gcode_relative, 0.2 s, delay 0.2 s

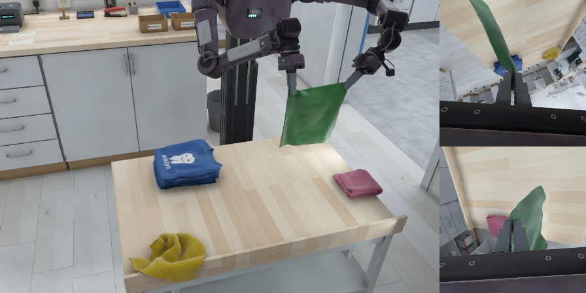R 563 -35 1087, 42 0 -91, -91 -1 -42, 4. L 564 174 1084, 15 -74 -65, 90 -17 40, 5. Base. Camera 1703 -623 1713, -79 23 -56, 27 96 2

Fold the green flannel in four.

T1 G91 G1 X-0.7 Y0.6 Z0.0 A0.0 B0.0 C0.0 S0.0
T2 G91 G1 X0.0 Y0.0 Z0.0 A0.0 B0.0 C0.0 S6.6
